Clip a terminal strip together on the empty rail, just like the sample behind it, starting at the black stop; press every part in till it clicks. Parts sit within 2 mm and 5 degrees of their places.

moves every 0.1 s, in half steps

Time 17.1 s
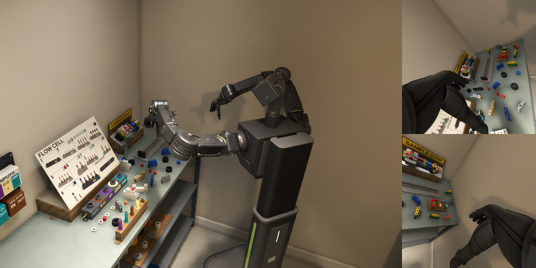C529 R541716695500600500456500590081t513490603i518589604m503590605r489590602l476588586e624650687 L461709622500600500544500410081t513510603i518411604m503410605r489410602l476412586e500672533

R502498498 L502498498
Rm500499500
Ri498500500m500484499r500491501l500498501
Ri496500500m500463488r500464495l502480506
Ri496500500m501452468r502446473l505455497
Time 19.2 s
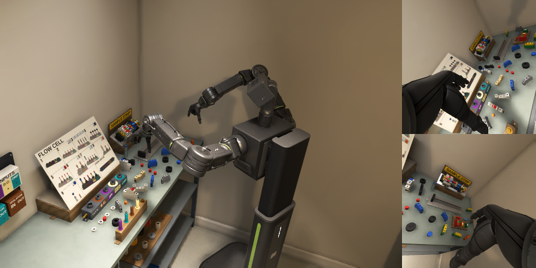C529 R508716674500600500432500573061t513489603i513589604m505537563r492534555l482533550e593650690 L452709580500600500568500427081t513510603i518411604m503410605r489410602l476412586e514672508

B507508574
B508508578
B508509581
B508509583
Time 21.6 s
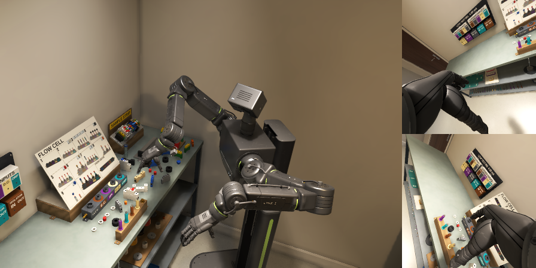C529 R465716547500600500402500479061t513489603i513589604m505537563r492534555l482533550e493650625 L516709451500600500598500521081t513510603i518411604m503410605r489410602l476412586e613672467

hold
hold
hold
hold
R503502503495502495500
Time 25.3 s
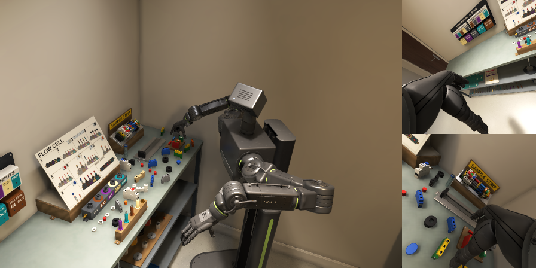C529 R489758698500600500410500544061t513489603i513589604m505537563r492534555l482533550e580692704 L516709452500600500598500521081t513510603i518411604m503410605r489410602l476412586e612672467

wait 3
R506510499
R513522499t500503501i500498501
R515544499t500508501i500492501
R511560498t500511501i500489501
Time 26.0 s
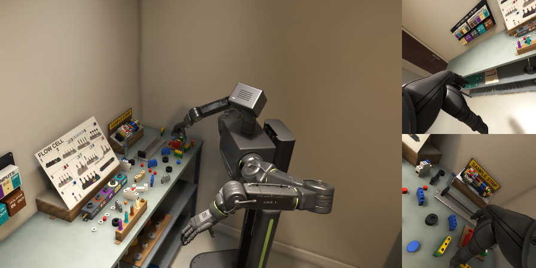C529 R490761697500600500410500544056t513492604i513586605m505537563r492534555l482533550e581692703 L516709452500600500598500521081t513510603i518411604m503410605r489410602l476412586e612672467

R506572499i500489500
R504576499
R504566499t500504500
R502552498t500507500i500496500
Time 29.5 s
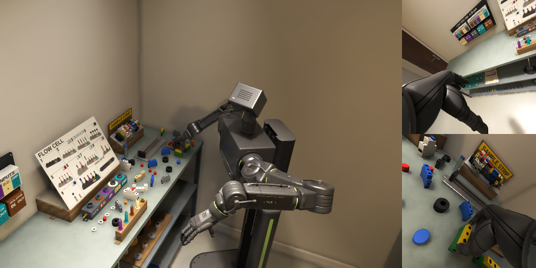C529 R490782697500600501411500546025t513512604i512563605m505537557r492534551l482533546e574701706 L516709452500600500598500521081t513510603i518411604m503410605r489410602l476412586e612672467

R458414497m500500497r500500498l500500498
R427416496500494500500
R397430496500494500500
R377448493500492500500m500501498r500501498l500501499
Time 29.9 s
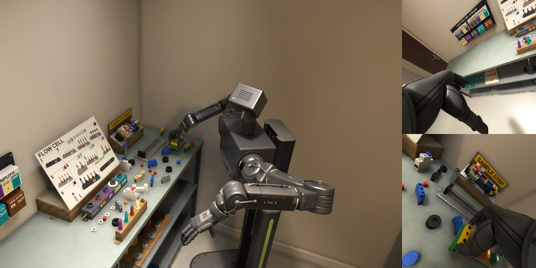C529 R481769697500600501410500544025t513512604i512563605m505537554r492534549l482533545e569698707 L517709451500600500598500521081t513510603i518411604m503410605r489410602l476412586e612673467

R364466493500492500500
R361480492500492500500
R361494492500490500500
R361506492502490502500
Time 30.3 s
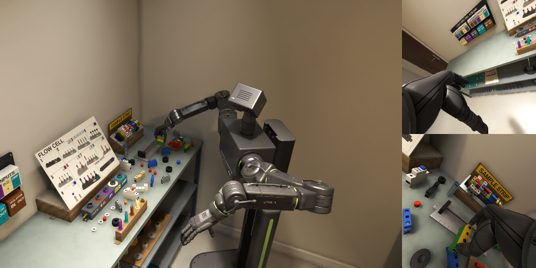C529 R459765696501600500408501540026t513512604i512563605m505538553r492534548l482534544e549699709 L516709452500600500598500521081t513510603i518411604m503410605r489410602l476412586e612673467

R373524492502492502500r499501499l500501499
R391542494502494502500
R421554495502496502500
R453556498
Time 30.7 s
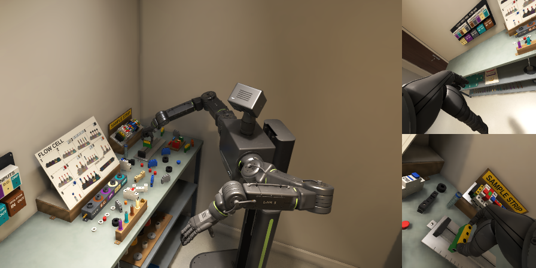C529 R442769694501600500407501536026t513512604i512563605m505538552r491535547l482535543e530701706 L516709452500600500598500521081t513510603i518411604m503410605r489410602l476412586e612673467

R480546500
hold
hold
hold
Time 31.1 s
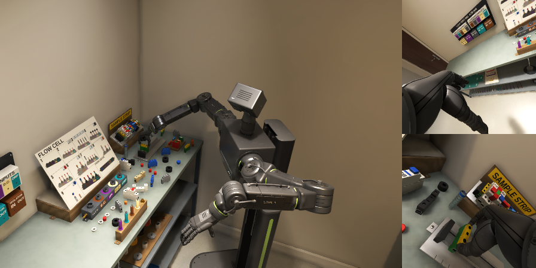C529 R438776694500600501406500535026t513512604i512563605m505538552r491535547l482535543e526702704 L516709452500600500598500521081t513510603i518411604m503410605r489410602l476412586e612673467

hold
R502500500
hold
hold
R504498501
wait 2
Rt500519497r500501500
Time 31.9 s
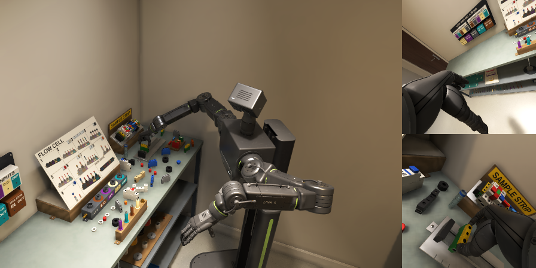C529 R438777694500600501406500535026t513512604i512563605m505538552r491535547l482535543e526702704 L516709452500600500598500521081t513510603i518411604m503410605r489410602l476412586e612673467

hold
hold
R501502494
R498508489498498500500
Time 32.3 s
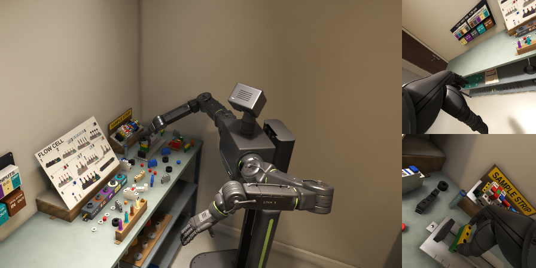C529 R438777694500600501406500535026t512512605i512563605m505538552r491536547l482535543e526702704 L516709452500600500598500521081t513510603i518411604m503410605r489410602l476412586e612673467

R495512485
R494514482
R494512482498500502500
R496510483
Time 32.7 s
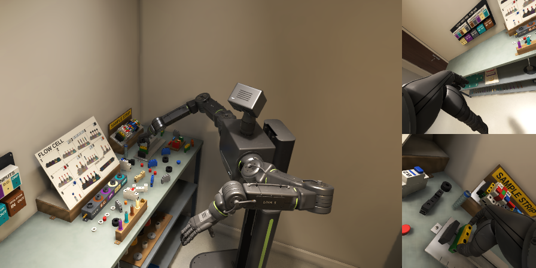C529 R437779691500600500406500535026t512512605i512563605m505538552r491536547l482535543e524703703 L516709452500600500598500521081t513510603i518411604m503410605r489410602l476412586e612673467

R497508485
R499508487
R498508491
R499510496
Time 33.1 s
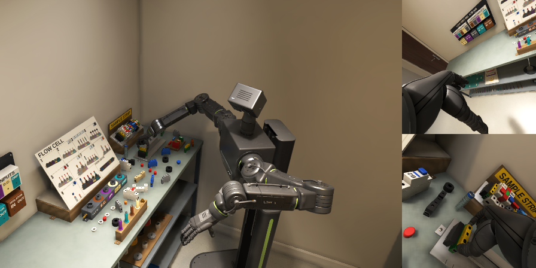C529 R436780689500600500406500535026t512512605i512563605m505538552r491536547l482535543e523703703 L516709452500600500598500521081t513510603i518411604m503410605r489410602l476412586e612673467

R500512500
R502512500
hold
R504506501
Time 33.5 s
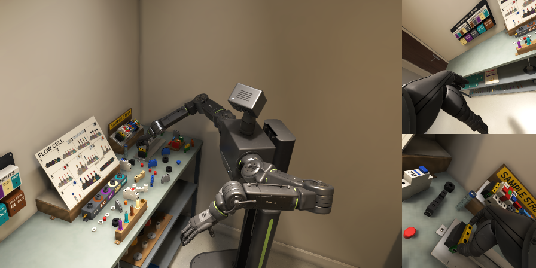C529 R436782689500600500406500535026t512512604i512563605m505538552r491536547l482535543e522704702 L516709452500600500598500521081t513510603i518411604m503410605r489410602l476412586e612672467

hold
hold
R503514503t502530492i505471491m500500501
R503520503t504541484i507461482
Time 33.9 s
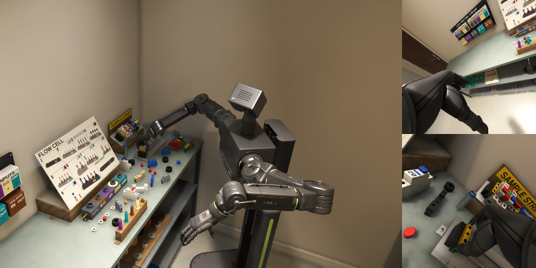C529 R436782689499600500406499535025t511512604i512563605m505538553r491536547l482535543e522704702 L516709451500600500598500521081t513510603i518411604m503410605r489410602l476412586e612673467

R505526503t505542483i507460481
R503532503t505542483
R503534505t506541483m500500499
R501536506
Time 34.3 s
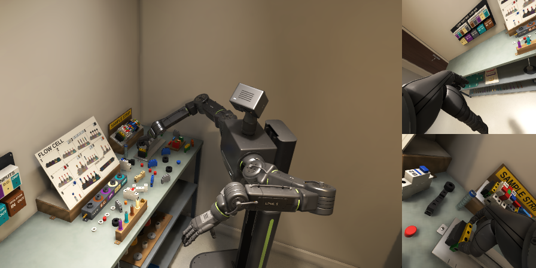C529 R436782689498600500406499535023t511516604i513565605m505538553r491536547l482535543e522704702 L518709451500600500598500521081t513510603i518411604m503410605r489410602l476412586e612672467

R501536506
hold
hold
R499520506
R497508503t504530490i505466489
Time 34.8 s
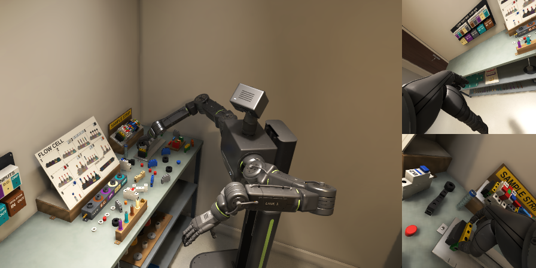C529 R437782689499600500406499535023t512516604i513566605m505538552r491536547l482535543e522704702 L517709451500600500598500521081t513510603i518411604m503410605r489410602l476412586e612672467

R497502503t501511498i501487498
R497498503t501500500i501501500
Rt501500500i501503501
Rt500501499i501504500
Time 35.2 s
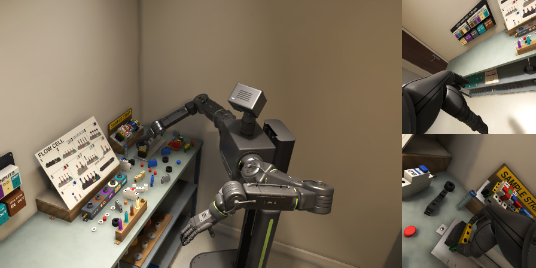C529 R436782689500600500406500535028t512512604i512567605m505538552r491536547l482535543e522704703 L516709452500600500598500521081t513510603i518411604m503410605r489410602l476412586e612673467

Rt500500499i500503500
Rt500496500i500506500m500500502r500499501l500500501
Rt500493500i500506500m500499505
Rt501493501i500503501m500498506r500498505l501498504
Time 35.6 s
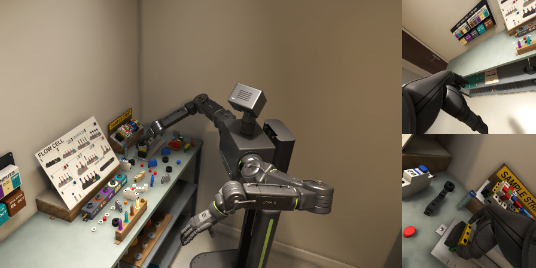C529 R436782689500600500406500535034t511508604i512572605m505537554r491535548l481535543e522704703 L516709452500600500598500521081t513510603i518411604m503410605r489410602l476412586e612673467

Rt501497501m500499506r500499504l500499503
R503488497t501501500i500499500m500500505l501499505
R502472490i500499500r500500502
R503456468t500497500i500504500l501499502
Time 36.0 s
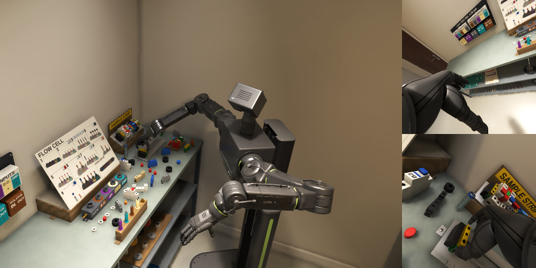C529 R436781689500600500406500535035t513506604i512572605m505536561r491534552l482533548e523704703 L516709452500600500598500521081t513510603i518411604m503410605r489410602l476412586e612673467

R502446437500498500500m500500501r500500502l500500501
R501444404l500500501e481490494
R501452377r500500502l500500501e466492486
R500460361500498500500e448494476
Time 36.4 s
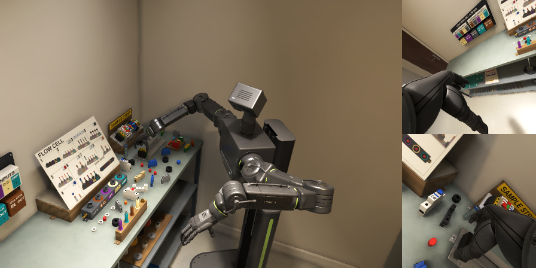C529 R436772674500600500406500534042t512502604i512576606m505536562r492534554l482533550e521702702 L516709452500600500598500521081t513510603i518411604m503410605r489410602l476412586e612672467

R502470353
R502476351500498500500r500500501
R503482349
R501486349500496500500
